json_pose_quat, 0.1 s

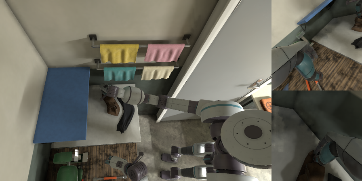R 840 -427 922, 3 -3 -100, 63 -77 4, 2, tips 22 45 153, 30 67 155, 6 68 154. L 626 133 1041, 6 -1 -100, -98 16 -6, 62, tips 21 -17 153, 30 -99 154, 6 -99 154. Base. Camera 587 229 2227, -1 -49 -87, -99 -13 8
{"right": {"position": [0.840, -0.427, 0.922], "rotation": [0.018, 0.941, 0.337, 0.007], "gripper": 0.002, "thumb": [0.022, 0.045, 0.153], "index": [0.030, 0.067, 0.155], "middle": [0.006, 0.068, 0.154]}, "left": {"position": [0.626, 0.133, 1.041], "rotation": [0.019, -0.646, 0.763, -0.023], "gripper": 0.062, "thumb": [0.021, -0.017, 0.153], "index": [0.030, -0.099, 0.154], "middle": [0.006, -0.099, 0.154]}, "base": [0.000, 0.000, 0.000]}

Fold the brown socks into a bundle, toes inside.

{"right": {"position": [0.839, -0.426, 0.922], "rotation": [0.018, 0.941, 0.337, 0.008], "gripper": 0.000, "thumb": [0.022, 0.048, 0.153], "index": [0.030, 0.062, 0.155], "middle": [0.006, 0.064, 0.155]}, "left": {"position": [0.627, 0.133, 1.041], "thumb": [0.022, -0.016, 0.153]}}
